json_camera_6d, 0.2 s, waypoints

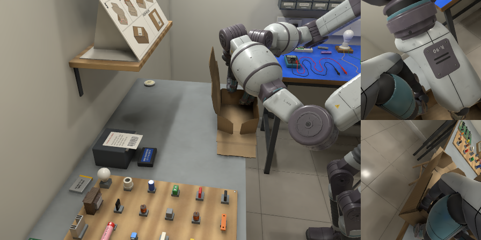R 283 -94 1289, -20 69 70, -17 68 -71, 12, tips 21 43 152, 30 76 153, 6 75 152. L 222 -136 1262, -4 93 37, -16 36 -92, 0, tips 20 -47 153, 30 -60 153, 6 -58 150. Base. Camera 1467, -1 -84 -55
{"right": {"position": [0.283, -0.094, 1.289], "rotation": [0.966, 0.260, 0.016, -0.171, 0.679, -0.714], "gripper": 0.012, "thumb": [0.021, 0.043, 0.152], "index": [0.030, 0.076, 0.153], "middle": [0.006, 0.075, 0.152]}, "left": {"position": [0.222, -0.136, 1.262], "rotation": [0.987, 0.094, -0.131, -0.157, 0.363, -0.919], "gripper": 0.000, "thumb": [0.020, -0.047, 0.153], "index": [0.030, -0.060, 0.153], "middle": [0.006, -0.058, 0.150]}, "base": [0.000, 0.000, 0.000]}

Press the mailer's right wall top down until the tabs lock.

{"right": {"position": [0.282, -0.096, 1.290], "rotation": [0.966, 0.259, 0.016, -0.169, 0.677, -0.716], "gripper": 0.000, "thumb": [0.025, 0.067, 0.142], "index": [0.030, 0.062, 0.149], "middle": [0.006, 0.069, 0.151]}, "left": {"position": [0.223, -0.128, 1.267], "rotation": [0.987, 0.085, -0.136, -0.158, 0.352, -0.923], "gripper": 0.000, "thumb": [0.021, -0.052, 0.152], "index": [0.030, -0.063, 0.154], "middle": [0.006, -0.065, 0.154]}, "base": [0.000, 0.000, 0.000]}
